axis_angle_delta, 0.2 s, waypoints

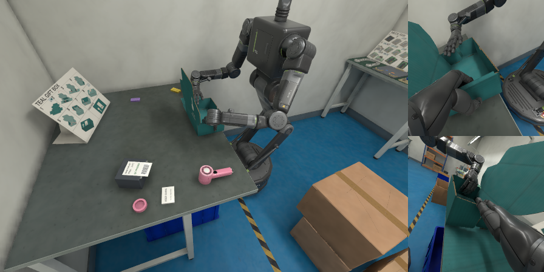R 385 -146 822, 2 45 -89, 41 81 42, 29, tips 56 104 73, 27 143 97, 5 154 102, -15 150 90, -50 122 83. L 380 134 834, -24 -6 -97, -2 100 -5, 7, tips 15 -37 123, 21 -57 123, 4 -60 122, -12 -62 120, -28 -60 109. Base. Camera 735 918 1569, -25 -69 -68, -94 33 2

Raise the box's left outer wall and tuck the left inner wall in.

right position: -0.2 0.0 -0.7; rotation: -0.48 0.87 -0.14 1.5; gripper: 3.1; thumb: 0.1 -0.1 0.0; index: 0.0 0.0 0.0; middle: 0.0 0.0 0.0; ring: -0.2 -0.5 0.7; little: 0.1 -0.1 0.1
left position: -0.3 -0.2 -0.2; rotation: 0.02 0.94 -0.35 0.4; gripper: 0.0; thumb: 0.4 -2.4 -1.0; index: -0.1 1.5 -0.7; middle: 0.1 0.3 0.0; ring: 0.0 0.0 0.0; little: 0.0 0.1 0.0
base: 0.0 -0.1 0.0
